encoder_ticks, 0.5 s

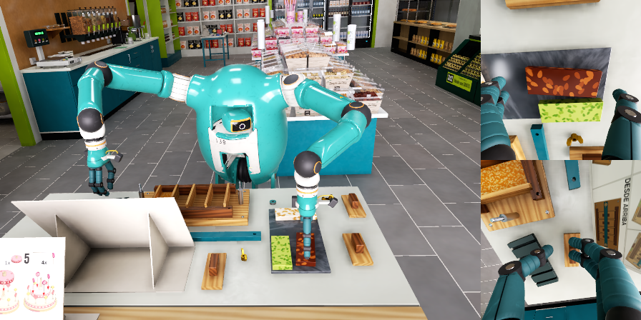R joints 113 72 -110 87 112 -72 29, 520 -334 163, -1 -1 -100, 100 1 -1, 23, tips 0 -21 145, 12 20 147, -12 19 147. L joints 78 62 -70 79 -93 81 37, 541 314 58, -2 1 -100, 100 7 -2, 126, tips 0 88 138, 12 -87 139, -12 -87 139. Torso joints 469. Base. Camera 1425 349 696, -89 -22 -40, -22 97 -5
3331,2870,796,3038,3323,1234,2381,23,0,-21,145,12,20,147,-12,19,147,2932,2752,1254,2945,992,2974,2472,126,0,88,138,12,-87,139,-12,-87,139,469,0,0,2048

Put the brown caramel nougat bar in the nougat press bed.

3331,2870,796,3038,3323,1234,2381,23,0,-20,146,12,20,147,-12,20,147,2903,2726,1246,2916,971,2931,2458,126,0,78,144,12,-77,145,-12,-78,144,468,0,0,2048
